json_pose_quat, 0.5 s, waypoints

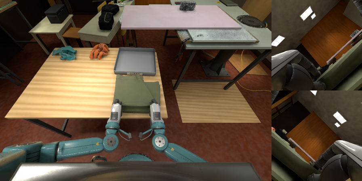R 437 -95 790, 77 -1 -64, 64 -1 77, 4, tips 14 32 124, 21 49 125, 9 52 127. L 436 93 790, 76 -1 -65, -65 1 -76, 2, tips 16 -35 124, 21 -52 125, 5 -52 127. Base. Head 0 55. Camera 140 0 1353, 57 0 -82, 0 -100 0
{"right": {"position": [0.437, -0.095, 0.790], "rotation": [0.302, 0.645, 0.635, 0.298], "gripper": 0.004, "thumb": [0.014, 0.032, 0.124], "index": [0.021, 0.049, 0.125], "middle": [0.009, 0.052, 0.127]}, "left": {"position": [0.436, 0.093, 0.790], "rotation": [0.295, -0.637, 0.646, -0.300], "gripper": 0.002, "thumb": [0.016, -0.035, 0.124], "index": [0.021, -0.052, 0.125], "middle": [0.005, -0.052, 0.127]}, "base": [0.000, 0.000, 0.000], "head": [0.000, 0.961]}

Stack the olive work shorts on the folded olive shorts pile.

{"right": {"position": [0.428, -0.093, 0.787], "rotation": [0.302, 0.644, 0.636, 0.298], "gripper": 0.000, "thumb": [0.019, 0.066, 0.109], "index": [0.018, 0.025, 0.113], "middle": [0.005, 0.038, 0.119]}, "left": {"position": [0.426, 0.095, 0.786], "gripper": 0.000, "thumb": [0.019, -0.069, 0.108], "index": [0.019, -0.030, 0.114], "middle": [0.005, -0.037, 0.118]}, "head": [-0.002, 0.960]}
